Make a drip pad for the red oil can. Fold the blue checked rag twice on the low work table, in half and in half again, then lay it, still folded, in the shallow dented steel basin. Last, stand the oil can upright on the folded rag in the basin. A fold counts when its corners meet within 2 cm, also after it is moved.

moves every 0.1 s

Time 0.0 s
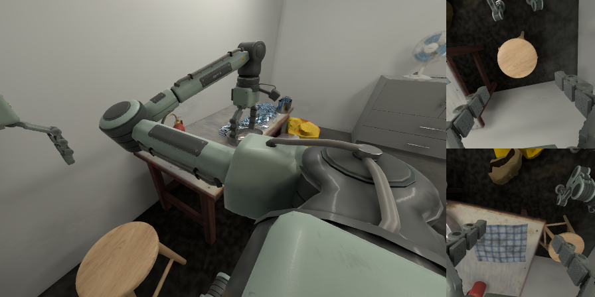C532 R518558368500600500444500417116e454529322 L405550305500600500444500417116e393500221

R500500500500500500496 L500500500500500500496
R499496506501501501500e501490501 L504502503501502500500
R498491516502504502488e502477502 L511505507503504501490
R496484527504506504500e504464503 L519509512505507502500
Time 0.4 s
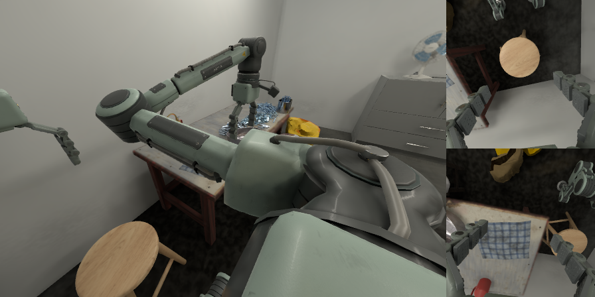C532 R517555372498600502441500419108e454524322 L408551307499600503441502419108e393500222

R494479536506508505483e508451502 L526512517507510502487
R493475542507510506500e512444500 L530513520509512502500
R492474544508510506489e515455503 L531515520509512503491
R492473545509510506500e516472509 L531514520509512503500
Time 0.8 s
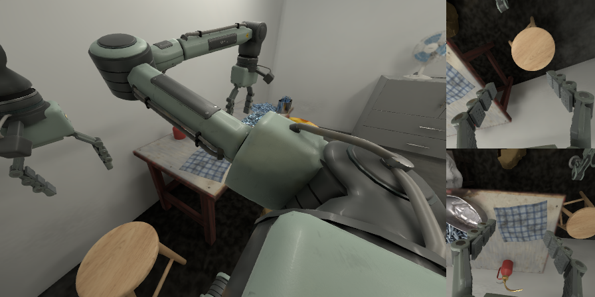C532 R514545391490599513430502429088e460504324 L421558316496599516427508432092e394503225

R493474546509510506488e516484512 L531514521509512502491
R493474545508510506500e517487514 L530515521509512502500
R492473545508510506488 L531515520509513502491
R492473546509511507500 L531514520509513502500
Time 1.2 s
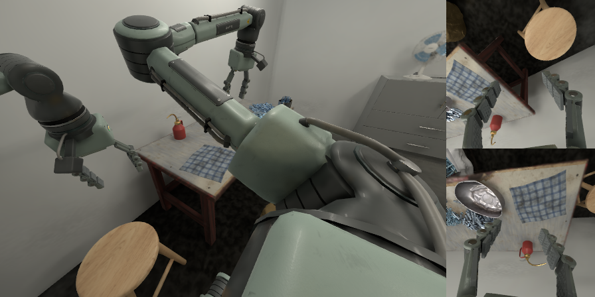C532 R510533411484595525420503440071e467497330 L434564325497595530415513449079e396506231

R493474545509511507490 L531514521509512502492
R493475544508510506500 L530513520509512502500
R493476542508509506495 L529513518508511502496
R494480534507508505500 L523511515507509502500e507505511
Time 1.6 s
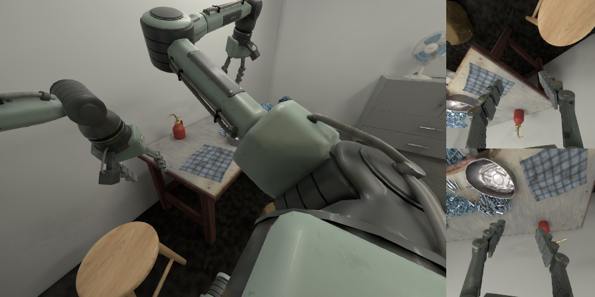C532 R507524427481591536412501452060e476494336 L446570332500592540408515464070e399511237

R497485524505506504500 L517507511505507501500
R498491514 L509504506503504501500
R499497506502501501500
hold
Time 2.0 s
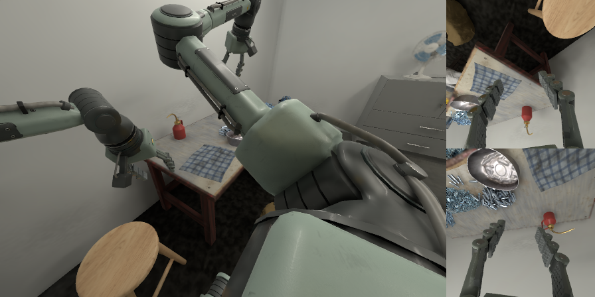C532 R506519434480589542410500457060e479492338 L451572336501589545405515471070e401512239

hold
hold
R500500500
R502498502501501500500
R505494504502503501500
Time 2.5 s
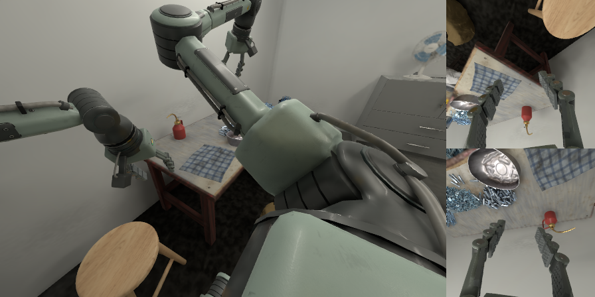C532 R507519435480588543409500458060e479493338 L451572336501589545406515471070e401512239

R508490507503506501500e503502504
R511486509504508502500e504505506
R514483512506509503500e506507508
R516479514507510503500e507509509
